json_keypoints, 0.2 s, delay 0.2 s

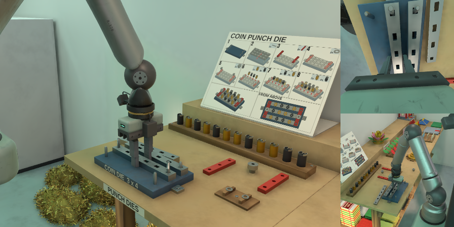R 384 -241 34, 0 0 -100, 100 -1 0, 32. Base. Camera -116 -861 405, 67 69 -29, 72 -69 1
{"arm": {"points": [383.3, -241.1, 153.6, 358.0, -240.8, 33.5, 409.7, -241.2, 33.7]}, "base": [0.0, 0.0, 0.000]}

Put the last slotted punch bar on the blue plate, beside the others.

{"arm": {"points": [388.5, -239.3, 187.1, 363.3, -238.9, 67.0, 415.0, -239.3, 67.3]}, "base": [0.0, 0.1, 0.000]}
